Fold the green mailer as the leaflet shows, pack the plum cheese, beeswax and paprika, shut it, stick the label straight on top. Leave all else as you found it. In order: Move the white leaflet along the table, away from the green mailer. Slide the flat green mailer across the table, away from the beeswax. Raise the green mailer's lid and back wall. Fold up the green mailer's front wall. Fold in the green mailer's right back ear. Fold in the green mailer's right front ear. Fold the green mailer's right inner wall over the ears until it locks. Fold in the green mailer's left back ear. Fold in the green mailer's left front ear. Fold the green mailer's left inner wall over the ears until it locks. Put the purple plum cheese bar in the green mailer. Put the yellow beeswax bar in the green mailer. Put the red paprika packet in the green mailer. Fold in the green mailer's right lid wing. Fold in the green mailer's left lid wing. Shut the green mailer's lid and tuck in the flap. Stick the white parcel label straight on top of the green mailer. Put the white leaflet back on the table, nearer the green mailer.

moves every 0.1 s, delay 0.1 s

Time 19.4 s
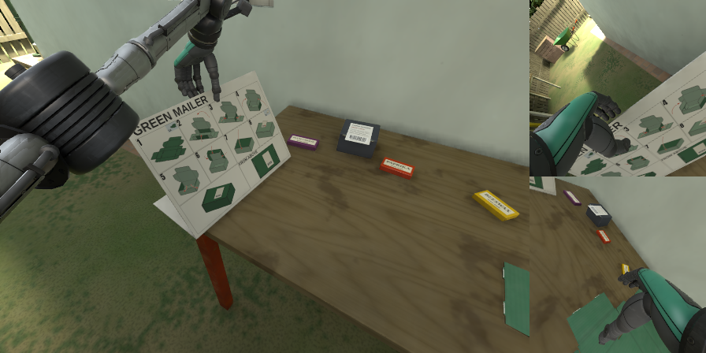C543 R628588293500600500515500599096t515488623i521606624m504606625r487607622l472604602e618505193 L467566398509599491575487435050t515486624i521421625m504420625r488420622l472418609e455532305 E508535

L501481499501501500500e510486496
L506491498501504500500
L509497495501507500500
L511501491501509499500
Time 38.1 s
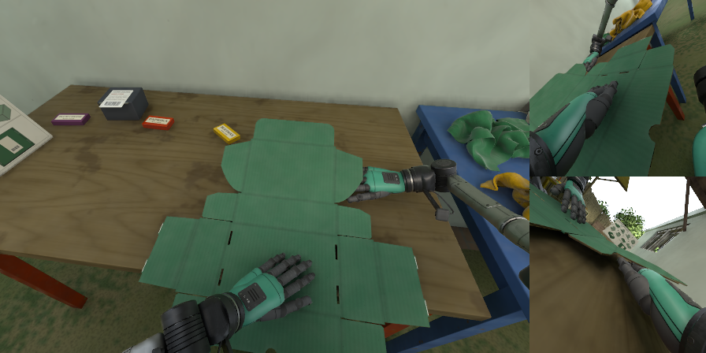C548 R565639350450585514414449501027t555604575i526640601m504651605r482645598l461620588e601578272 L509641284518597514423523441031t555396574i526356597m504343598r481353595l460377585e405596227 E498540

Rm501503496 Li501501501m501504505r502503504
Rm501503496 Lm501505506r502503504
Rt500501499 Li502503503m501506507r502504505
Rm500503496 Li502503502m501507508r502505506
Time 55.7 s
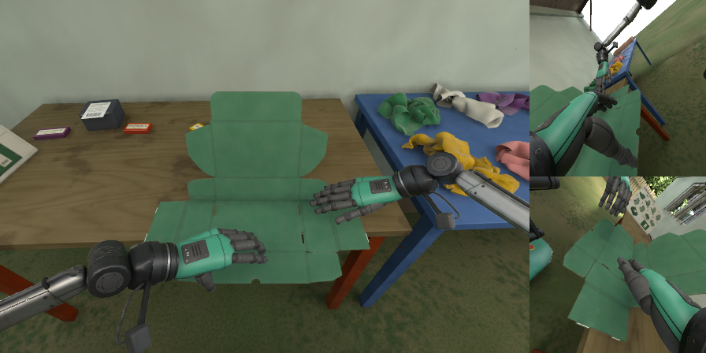C545 R557630337490599512401489510030t556604574i527643596m504654602r482645598l461620588e617574255 L490621300537592517415540465096t515512623i521394624m504393625r487393622l472396602e385575236 E498540

R452515504495503506500 L498500503505495488500
R457515504496503506500 L497501503505494488500e499501488
R463517503496503505500 L498502503505494488500
R474518502497502503500 L497503503506494488500
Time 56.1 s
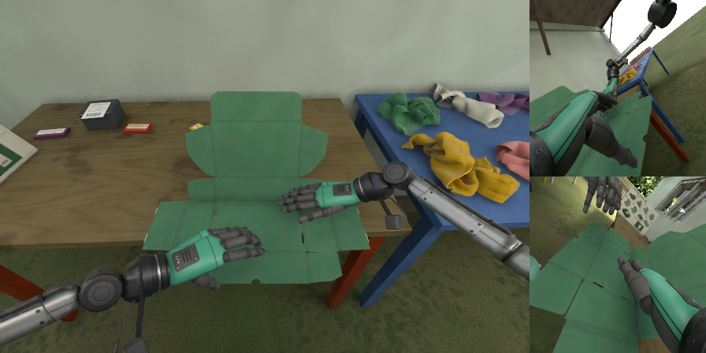C545 R537636339482598506403481515030t556604574i527643596m504654602r482645598l461620588e607583261 L490620301551582527427557462096t515512623i521394624m504393625r487393622l472396602e384573232 E498540

R485518501499501502500 L495502501506494488500
R494519500 L490505498506494489500
R498521500 L485507495506494490500
R500522500 L481510493507493491500
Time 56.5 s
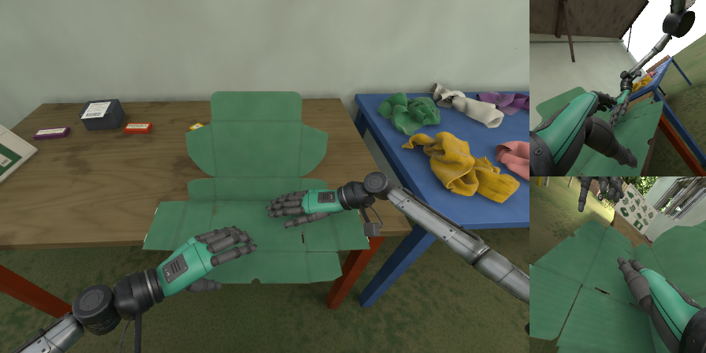C545 R531644339480598504404479517030t556604574i527643596m504654602r482645598l461620588e601587263 L487621302561570538442572462096t515512623i521394624m504393625r487393622l472396602e394587213 E498540

R500523500500500500500 L478511491507493492500
R500524500 L481510492505495494500
R500524500 L486507494504497496500
R501519499i500499502 L493504497e508501493
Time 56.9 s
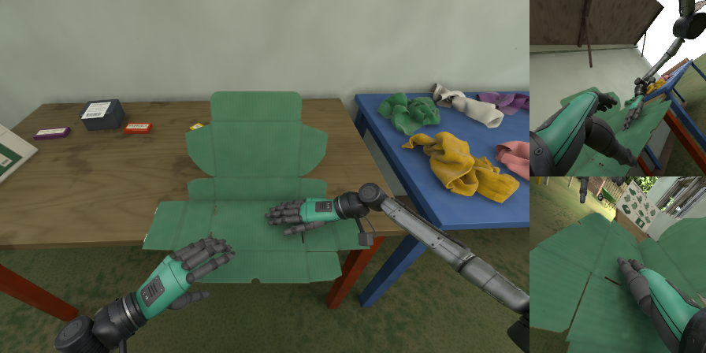C545 R531653340478598504404478517032t556604574i527645595m505657598r482646596l461620588e597590264 L479625300564559549453581464096t515512623i521394624m504393625r487393622l472396602e409593195 E498540

R500515498i500499502r500498502l499502497 L497502500501499499500e501499498
Ri500496506r500497504l499501497 Le498499500
Ri500496505r500496505
Ri500495506r500495506l500501498
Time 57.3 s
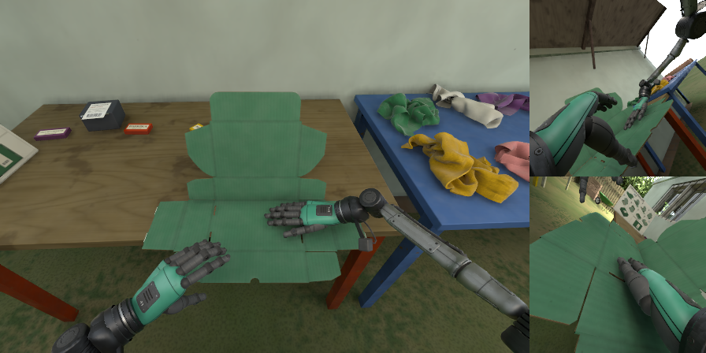C545 R531655341475597506405474517034t556604574i527648591m505659595r482649592l460622586e596592263 L478626299565557551455582465096t515512623i521394624m504393625r487393622l472396602e412593193 E498540

Ri500495506m499494508r500494507l500501498
Ri500494507m499493509r500494507l500501497
Ri500494507m500492510r500493508l499501497
Ri500493507m500491510r500493508l499501496 L500500502
R502511498m500490511r500493508
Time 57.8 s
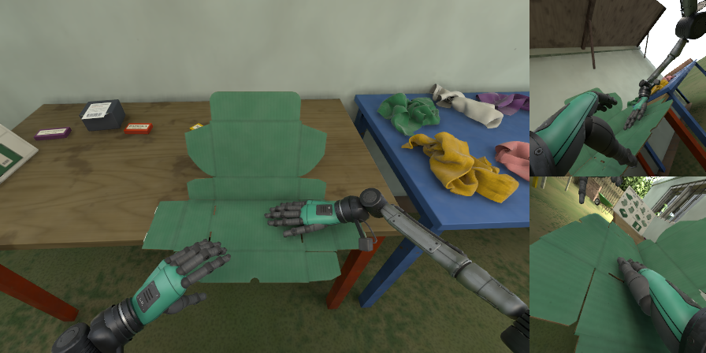C545 R530655341474596506405473517033t556604574i527646594m504657597r482647594l460622587e596592263 L478625299565557551455582465096t515512623i521394624m504393625r487393622l472396602e412593193 E498540

Ri501494506m500490512r500492509l500501498
Ri501493507l500500501
Ri500492508m500488513r500491509l501498503
Ri500491509m499489512r501491510l500499502
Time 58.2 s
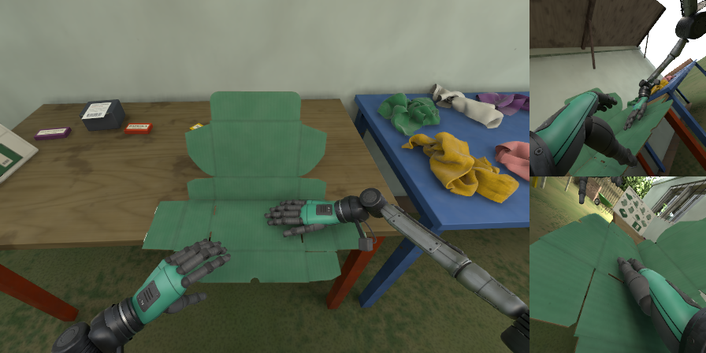C545 R530654341474596507405473517032t556604574i527645594m505657598r482647595l460623584e596592263 L478625299565557551455582465096t515512623i521394624m504393625r487393622l472396602e412593193 E498540

hold
Rm499487513
Ri500492509m499486514r500491509
hold
Rm499485514
Ri501493508m500485514
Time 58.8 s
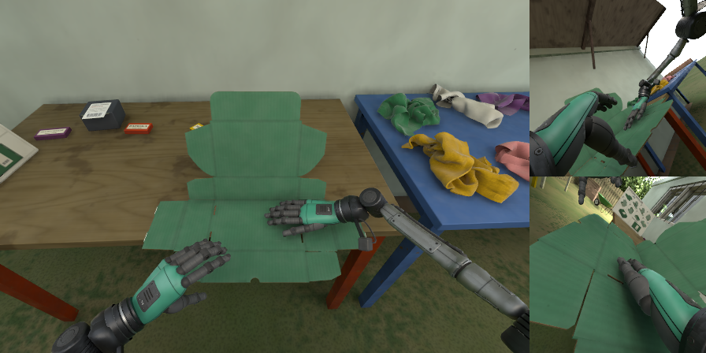C545 R530654341473596507405473517030t556604574i527644596m504655600r482645597l460623586e596592263 L478625299565557551455582465096t515512623i521394624m504393625r487393622l472396602e412593193 E498540

Ri500492509m500485514r501492509
hold
hold
Rm499485515r501493507
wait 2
Rm500484515r501492507
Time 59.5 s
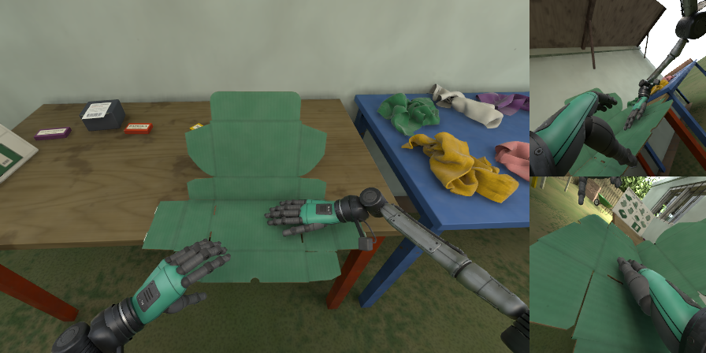C545 R530654341473596507405472517030t556604574i527644597m504655600r482645598l460623586e596592263 L478625299565557551455582465096t515512623i521394624m504393625r487393622l472396602e412593193 E498540

hold
Rm500484516
Rm499484516r501492508
Rm499483516r501493507
Rm499484515
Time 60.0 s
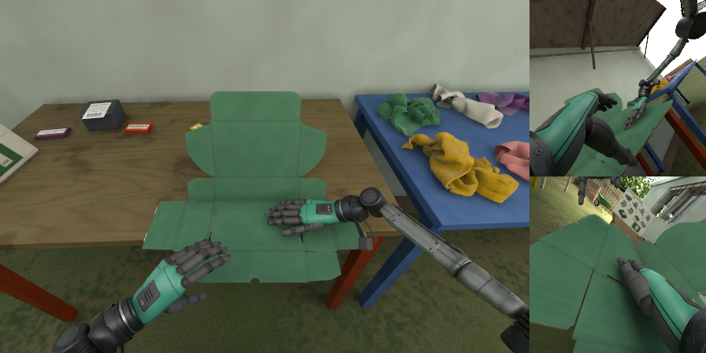C545 R530654341473596507405472517030t556604574i527643597m504654601r482644598l460623586e596592263 L478625299565557551455582465096t515512623i521394624m504393625r487393622l472396602e412593193 E498540

hold
Rm500484515
Rm500483516
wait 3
Rr501494507
hold
R504516497m499482516r501493508
R504518498r501494507
R504519497i500492507
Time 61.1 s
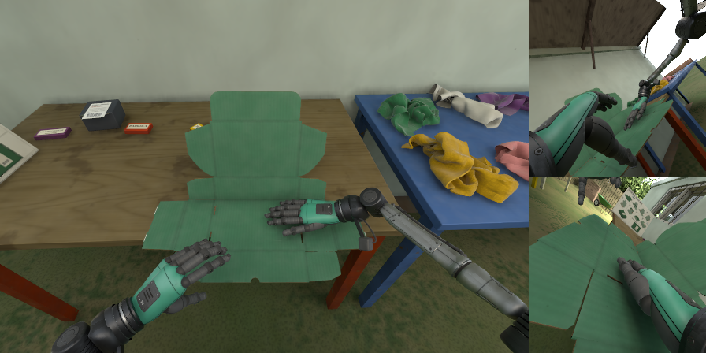C545 R530654341473596507405472517030t556604574i527643597m504654601r483644598l460623586e596592263 L478625299565557551455582465096t515512623i521394624m504393625r487393622l472396602e412593193 E498540

R505520497m499481516r500494506
Rm499481517r500495506
Ri500491509r500493507
Ri500493508r500494506
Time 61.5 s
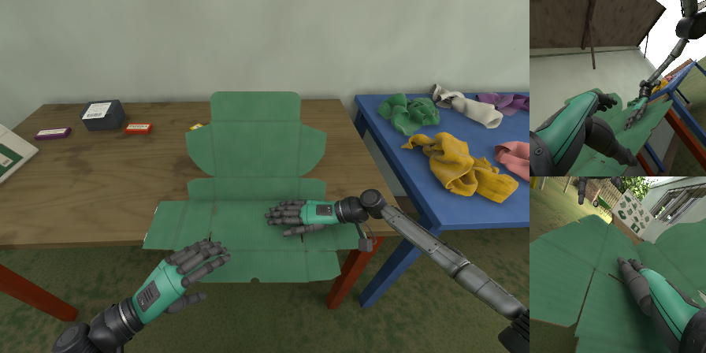C545 R530655341472596507406471516031t556604574i527644595m505655600r482646597l460623586e595593263 L478625300565557551455582465096t515512623i521394624m504393625r487393622l472396602e412593194 E498540

Rm499480518r500493508
Ri500492509r500493507
Ri500491510m499479519r500492508
Ri500490510r501488511
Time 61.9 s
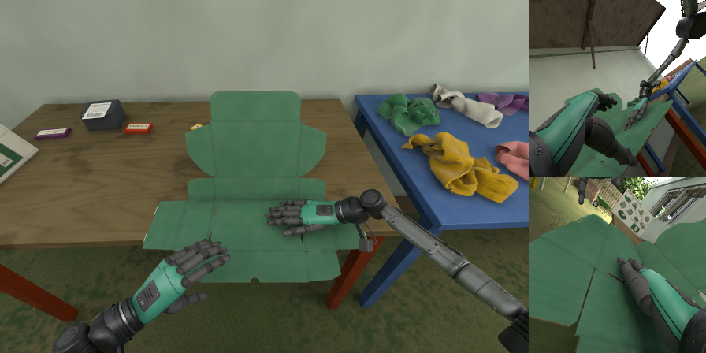C545 R530655341472596508406471516031t556604574i527645595m505655599r482646597l460623586e595593263 L478625300565557551455582465096t515512623i521394624m504393625r487393622l472396602e412593194 E498540

R504518497i500490510m499478519r500493507
Rm499478519r500493506
Rr500494504
hold
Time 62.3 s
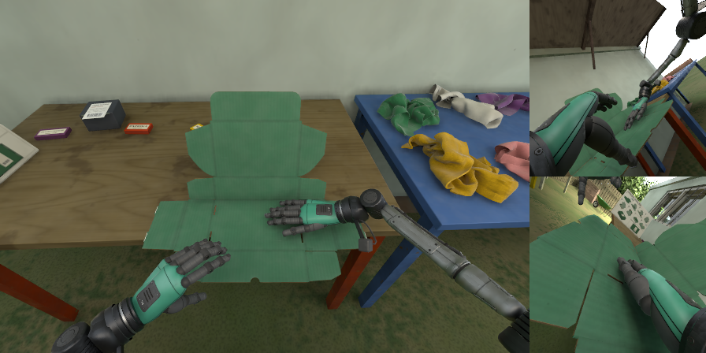C545 R530654341471595508406470516029t556604574i527643597m505654601r483644599l460623586e595593263 L478625300565557551455582465096t515512623i521394624m504393625r487393622l472396602e412593194 E498540

Rr500494504
hold
Rm499478519r500496503
Rr500497503
Rm499478520
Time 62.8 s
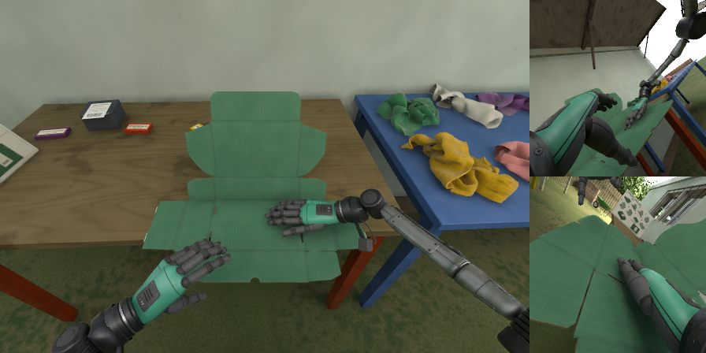C545 R530654341471595507406470516030t556604574i527644596m504654601r482644597l460623586e595593263 L478625300565557551455582465096t515512623i521394624m504393625r487393622l472396602e412593194 E498540

Ri499491510m499477520r500498502
Rr500497503
hold
Ri500491510m499476521r500498504
Ri500491509m499475521
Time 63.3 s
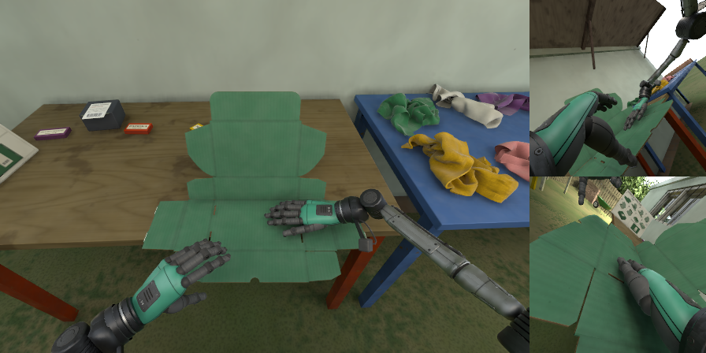C545 R530655341471596507406470516031t556604574i527645596m504655600r482645596l460623586e595593263 L478625300565557551455582465096t515512623i521394624m504393625r487393622l472396602e412593194 E498540

Ri500492509m499475522r500496505
Ri500491509r500493508
Rm499474522
Rm499475522
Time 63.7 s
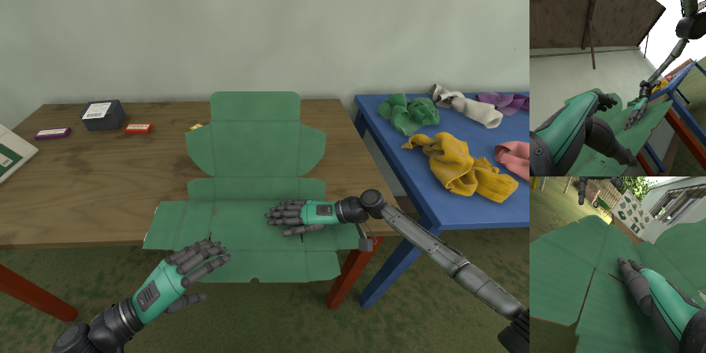C545 R530655341471595507406470516031t556604574i527645596m504655600r482645597l460623586e595593263 L478625300565557551455582465096t515512623i521394624m504393625r487393622l472396602e412593194 E498540

Ri500490510m499475521
hold
hold
Rm499475521r500494506
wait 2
Rm499475520r501495505
Ri499490509
hold
Rm499474520
Ri500490510
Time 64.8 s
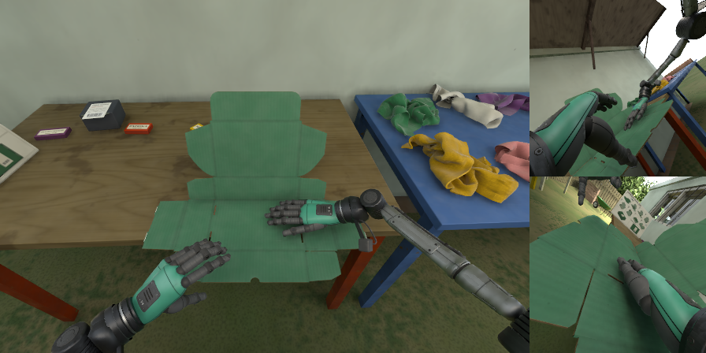C545 R530654341471595508406470516029t556604574i527643597m504654601r482644598l460623586e595593263 L478625300565557551455582465096t515512623i521394624m504393625r487393622l472396602e412593194 E498540

Ri500489510r500496504
Rm499474521
Ri499490510
Ri499489511
hold
Ri500490510
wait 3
Rm499474522r501497504
Ri499490510
hold
hold
Rr500497503
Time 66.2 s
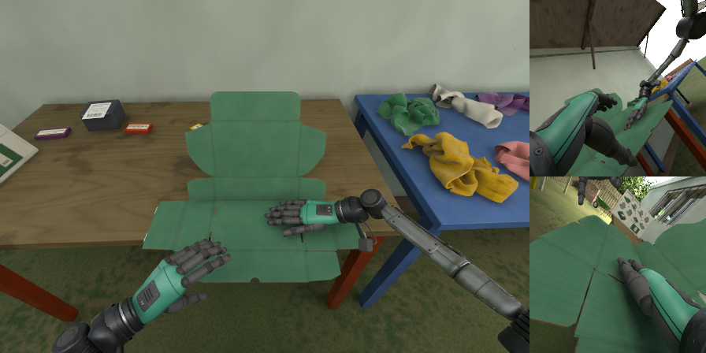C545 R530654341471595508406470516030t556604574i527643597m504654601r482645598l460623586e595593263 L478625300565557551455582465096t515512623i521394624m504393625r487393622l472396602e412593194 E498540

hold
Rm499474521
hold
Rr501497503
Rm499473521
Ri500490510m499473522
hold
hold
Rm499472522
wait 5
Ri499490510
hold
Rr500498503
hold
Rm499471522
Rr500498502
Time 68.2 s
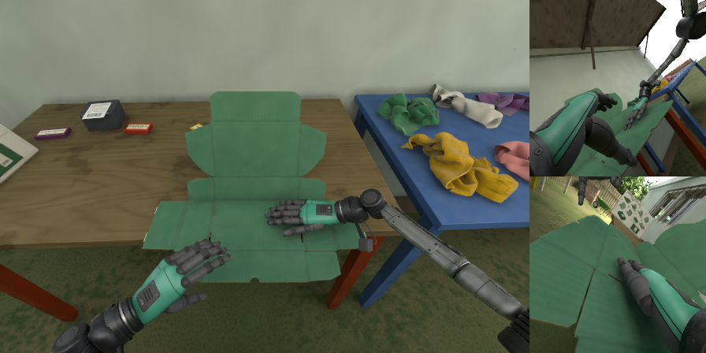C545 R530654341471595508406470516030t556604574i527643597m504654601r482645598l460623586e595593263 L478625300565557551455582465096t515512623i521394624m504393625r487393622l472396602e412593194 E498540

Rr500498503
Rr500499502
hold
Rr501495505
Rr500498502
Rm499472522
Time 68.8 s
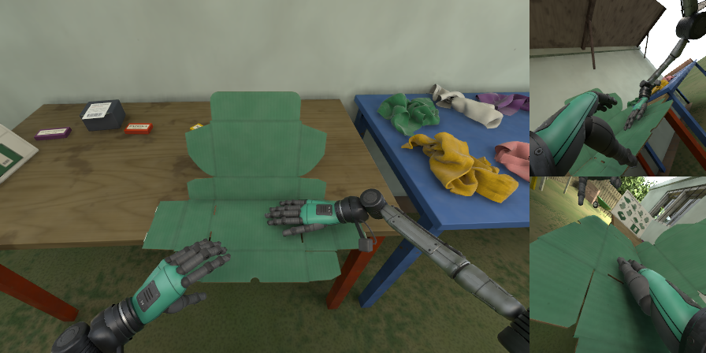C545 R530654341471595508406470516029t556604574i527643597m504653602r482644599l460623586e595593263 L478625300565557551455582465096t515512623i521394624m504393625r487393622l472396602e412593194 E498540

Ri500491509r500499500
Rr500499500
Ri500492509r500499499
Rm499473522r500499499 Le510504496
Ri500492508r500499499 Le520508493
Ri499488511m499473522r500499499 Le524509492
Rr500499498 Le526509494
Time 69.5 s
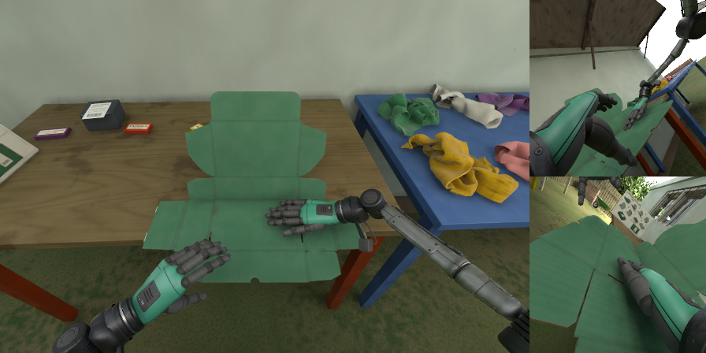C545 R530654341471595508406470516030t556604574i527643597m504654602r482644599l460623586e595593263 L478625300565557551455582465096t515512623i521394624m504393625r487393622l472396602e416595192 E498540

Ri499491508r500500497 L498511502503500495500
Ri500492508r500500496 L496524502508499488500
Ri500492508r500502495 L496523505510497486500
Rm499473522r500502499 L497515510509497489500e531516515
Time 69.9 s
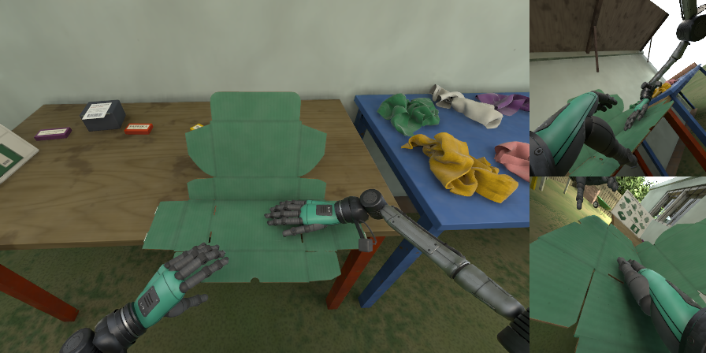C545 R530655341471595507406470516030t556604574i526644597m504654601r482644596l460623586e595593263 L477630300569549554462587470096t515512623i521394624m504393625r487393622l472396602e429600192 E498540

Rr500503499 L501507517507497492500
Rr500499504 L505502522505497495500
Ri500491509 L507496522500497500500
L507491519495496504500
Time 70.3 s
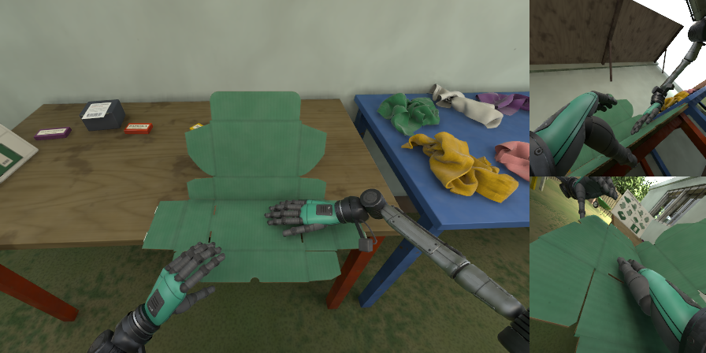C545 R530654341471595507406470516030t556604574i527644596m504655601r482647594l460623586e595593263 L477633306571532562476595479096t515512623i521394624m504393625r487393622l472396602e439606199 E498540

L507486515491496509500
Ri500490509m499473522r500499502 L508483514488495513500t497496501
L509485514486495515500t496493502
Ri500490510 L509488515486495514500t495491503e453489506
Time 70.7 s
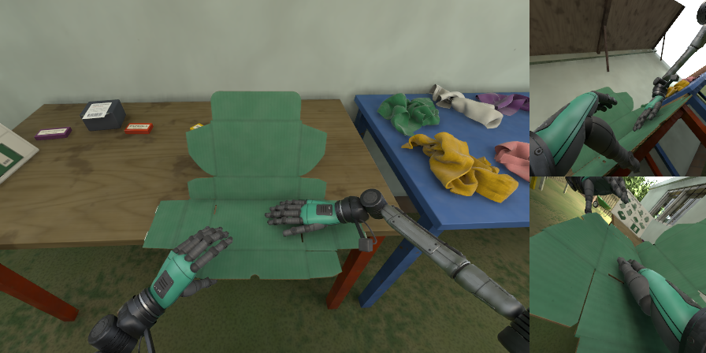C545 R530654341471595507406470517030t556604574i526644596m504655601r482646596l460623586e595593263 L480628311563548561466588466096t518519621i521395624m504393625r487393622l472396602e436605197 E498540

Ri500490510m500473521 L507491513488496512500t495489503e449488515
L505494510491498509500t496487504e453488521
Ri500490511 L504496509494498506500t497485504e456486525
Rm500473522 L505496508494498506500t497487504e468489523
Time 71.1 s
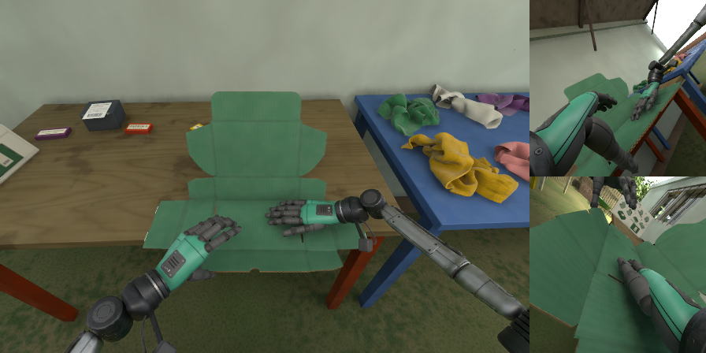C545 R530654341471595507406470517030t556604574i526643596m504654601r482646597l460623586e595593263 L482626315550569553454573449096t515517621i521395624m504393625r487393622l472396602e416600202 E498540

Ri501490510 L507495509493499507500t498487504e497502512
Ri501491510 L508495512490498509500t499488503e534520501
Ri501490510m500472522r501499500 L507498514486496511500t499488503e550527503
Ri501491509 L506501515484495513500
